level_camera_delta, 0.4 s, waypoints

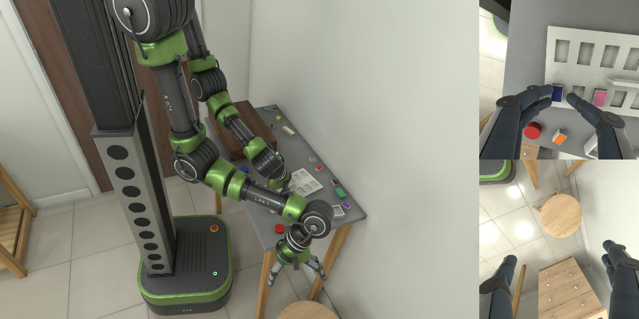R 177 813 380, 22 97 -14, 97 -20 9, 126, tips 0 -75 146, 12 74 147, -12 74 147. L 149 868 703, -5 100 -2, 84 5 53, 20, tips 0 20 145, 12 -17 145, -12 -18 147. Base. Camera 1700, 1 68 73, 100 -2 0

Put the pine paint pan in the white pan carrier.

R500500500500500500500t500500500i500500500m500500500 L547473608503444498513t500506501i500493501m500494500 B500500500
